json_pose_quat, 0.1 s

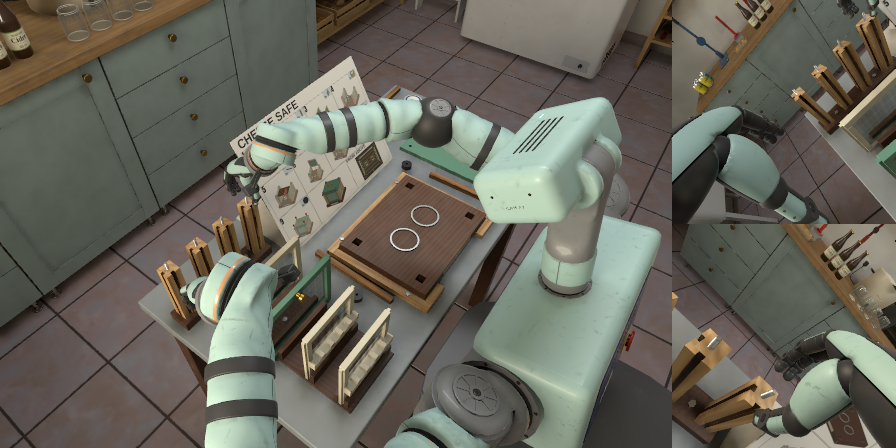R 670 64 197, 0 0 -100, 100 0 0, 42, tips 13 12 104, 20 66 105, 5 67 105. L 458 319 280, 0 -1 -100, -100 0 0, 81, tips 13 10 103, 18 -89 104, 3 -90 105. Base. Camera 94 503 917, 40 -52 -76, -79 -61 0
{"right": {"position": [0.670, 0.064, 0.197], "rotation": [0.000, 0.707, 0.707, 0.000], "gripper": 0.042, "thumb": [0.013, 0.012, 0.104], "index": [0.020, 0.066, 0.105], "middle": [0.005, 0.067, 0.105]}, "left": {"position": [0.458, 0.319, 0.280], "rotation": [0.003, 0.707, -0.707, 0.002], "gripper": 0.081, "thumb": [0.013, 0.010, 0.103], "index": [0.018, -0.089, 0.104], "middle": [0.003, -0.090, 0.105]}, "base": [0.000, 0.000, 0.000]}

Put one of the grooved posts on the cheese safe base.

{"right": {"position": [0.669, 0.063, 0.175], "middle": [0.005, 0.067, 0.106]}, "left": {"rotation": [0.003, 0.707, -0.707, 0.001]}}
